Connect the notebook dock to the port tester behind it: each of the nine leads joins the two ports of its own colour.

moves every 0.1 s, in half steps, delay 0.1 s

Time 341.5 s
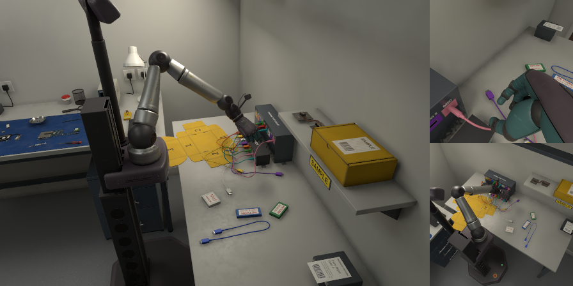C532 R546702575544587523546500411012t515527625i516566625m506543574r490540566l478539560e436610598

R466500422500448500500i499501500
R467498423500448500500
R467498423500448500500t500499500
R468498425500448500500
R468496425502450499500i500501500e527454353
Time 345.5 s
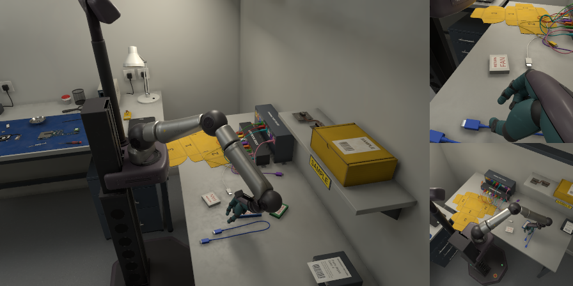C532 R507730474445583492485500599014t515527624i515567625m507543574r490540566l478539560e495643509

R489512481500476500500
R494506487500486500500
hold
R497500499
hold
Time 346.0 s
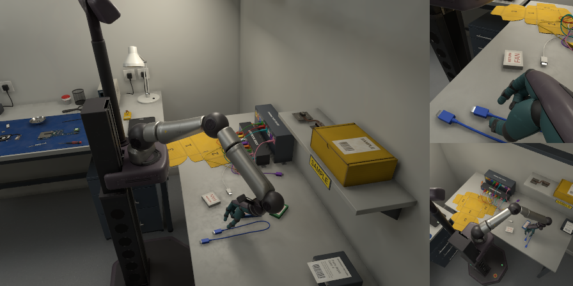C532 R506732470446583484472500596014t515527624i515567625m507543574r490540566l478539560e497646510

hold
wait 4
R496500505
hold
hold
hold
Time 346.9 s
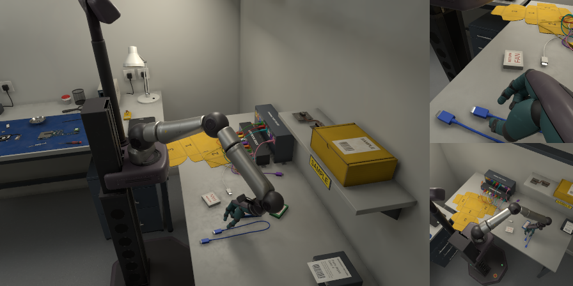C532 R505732471446583484471500596014t515527624i515567625m507543574r490540566l478539560e497645510

hold
R490504500
R479512498
R465522495e508510512
R458532492500498500500
R464536493
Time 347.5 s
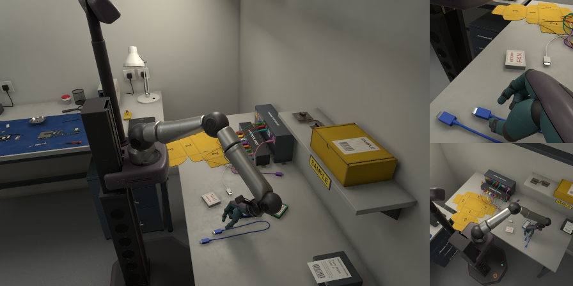C532 R503734470446583484472500596014t515527624i515567625m507543574r490540566l478539560e497645511

R476536497
R487530499
R493522500
hold
hold
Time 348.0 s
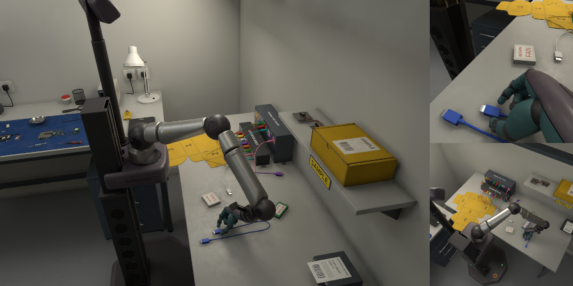C532 R499740470446583484471500596014t515527624i515567625m507543574r490540566l478539560e498649512

hold
Rt499505500i500496500
hold
Rt499505500i500495500
Rt499505500i501495500
Rt499505500i501495500
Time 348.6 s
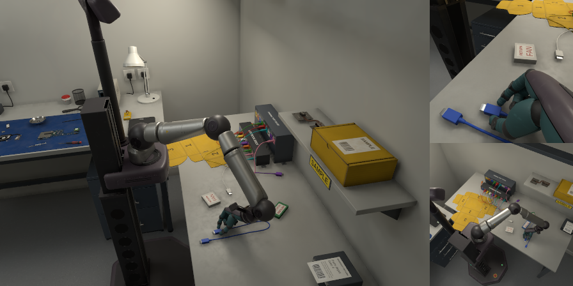C532 R498741469446583483471500596008t516530625i515564625m507543574r490540566l478539560e498649512

R498502501t498506500i500495500
Rt499504499i500496499
Rt499510496i501491496m500500498r500500498l501501498
Rt500516494i503485494m500500497r500500497
Rt500517494m500500497l501501497
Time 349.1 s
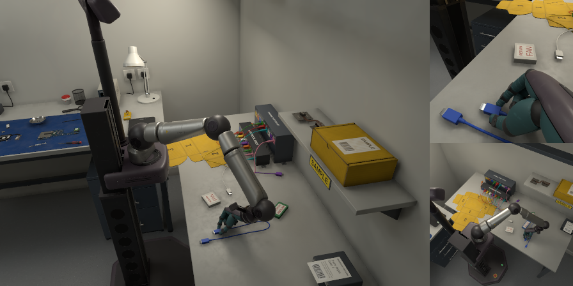C532 R499741469446583483471500596005t517532625i516560625m507543574r490540566l478539559e498649512

R497498502m500500497r500500497
R497494502m500500497r500500497l501500498
R497486502m500500497l500500498
R498478501t500513496i501488496m500500497r500500497l500500498
R498474501t500508498i500493498m500500497l500500498
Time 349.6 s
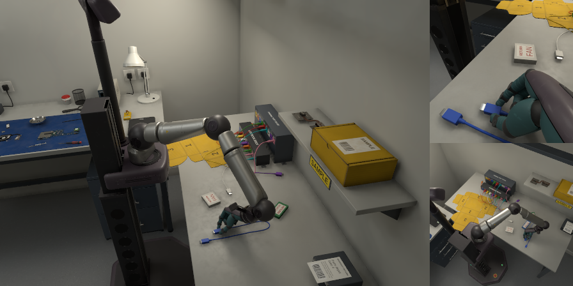C532 R498740470446583484471500596004t516533624i517560625m507544569r490540561l479540555e498649512

R498476501t500507498i500494498m500500497r500501497l500501498
R498480501m500500497l500501498
Rm500501498
Rr500502499
hold
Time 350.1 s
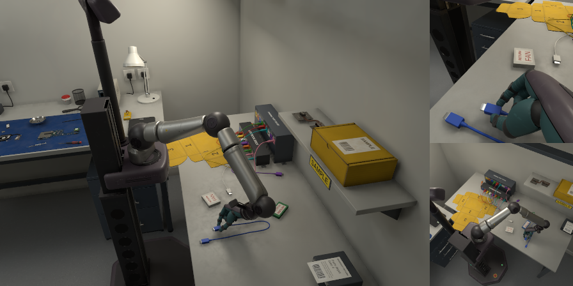C532 R498736469446583484471500596004t516533624i515561625m507544564r490541558l478541552e498646513

hold
R498490501500504500500
R499480498500510500500
R501462497499518498500t501506498m500500501
R499444496501526497500i501494498r500500501
R501424494499534496500
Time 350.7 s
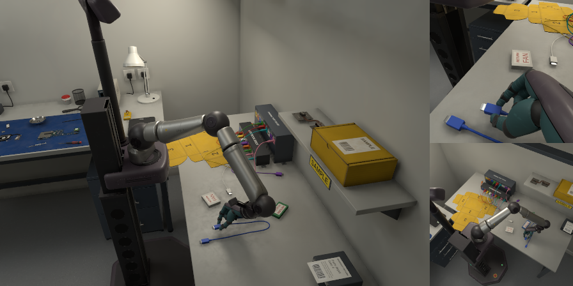C532 R499734469446583486474500597005t516533624i515561625m507545564r490543557l478541552e497645512

R501408494499542496500l501500501
R501400494499546496500e465442473
R501396494501548497500
R501394494502550496500
R501392494501550494500
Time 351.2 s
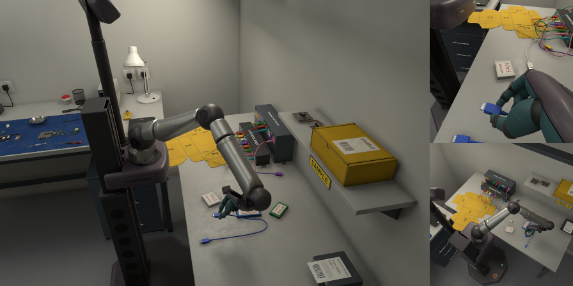C532 R499717469446584500501501600005t516533624i516561625m507545565r490543558l479541553e491635508

R501392494499550496500
R501392494499550496500e452438487
R503392493499548496500e443432484
R504390495501548497500e433430480
R507388493499548498500e429430481
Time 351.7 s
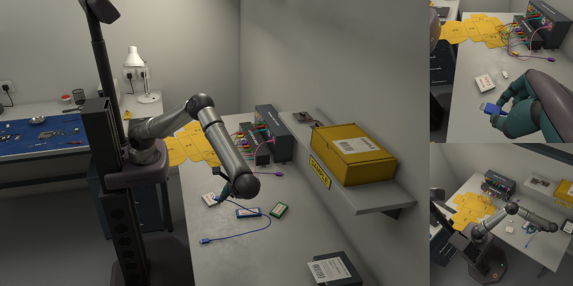C532 R500697468452586517534500594005t516533624i516561625m507545565r490543558l479541553e483623505

R510384493500550500500e428436484
R517380493500550500500e428440487
R520376494500550500500e433446490
R522374492500550500500e438452494
R523372491501550502500e445460501
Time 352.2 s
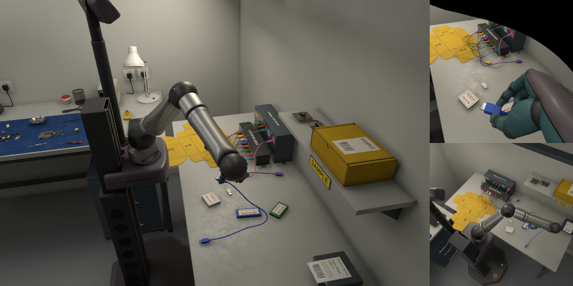C532 R504674467460586532563500578005t516533624i516561625m507545565r490543558l479541553e469610502

R522372492503550501500e445462501
R523372494503550501500e446464503
R523372494503550501500e451468507
R523372494503550501500
R523372494503550501500
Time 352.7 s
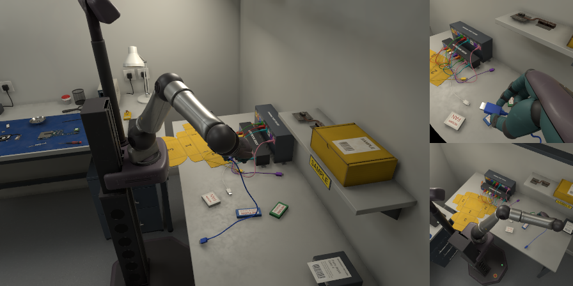C532 R509649466473586544585500553005t516533624i516561625m507545565r490543558l479541553e458603502

R521376495501548502500
R518386495500544500500t501505499i501494499m500500501r500499500
R515400497502538499500
R512422499502530499500
R509444499502522499500t500506499
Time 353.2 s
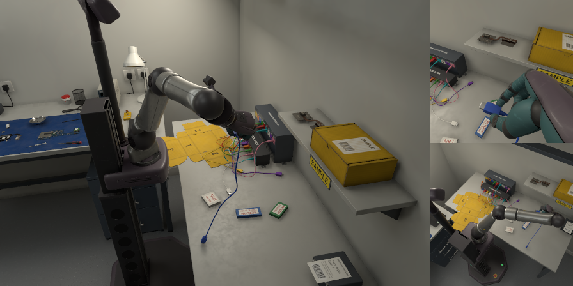C532 R514626465487585551597500524005t517533624i516561625m507544566r490542558l479541553e453599505

R504468499
hold
R498494501500502500500
hold
hold
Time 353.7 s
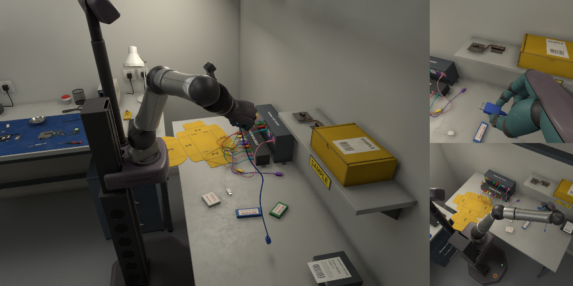C532 R516619464492585553599500514005t517533625i516561626m507544566r490542558l479541553e452598505

B500501500
B499509500
B497523500
B495540500
B493552500
